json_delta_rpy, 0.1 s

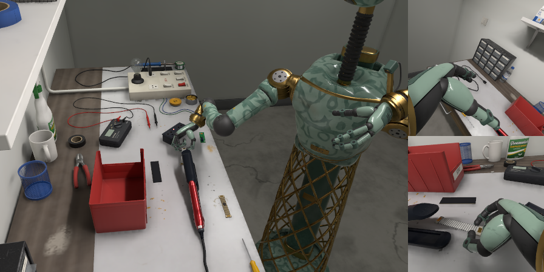R 254 -440 29, 56 46 -69, 49 -85 -17, 7, tips 16 25 90, 15 52 92, 6 37 54. L 382 60 415, 22 -87 -43, -94 -32 16, 81, tips 13 10 103, 18 -89 104, 3 -89 105. Camera 1100 151 839, -70 -42 -58, -54 84 5

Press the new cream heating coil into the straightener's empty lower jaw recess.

{"right": {"position": {"x": 5.6, "y": 8.7, "z": -1.7}, "rotation": {"roll": 0.5, "pitch": 0.6, "yaw": 2.8}, "grip": 0.00}}
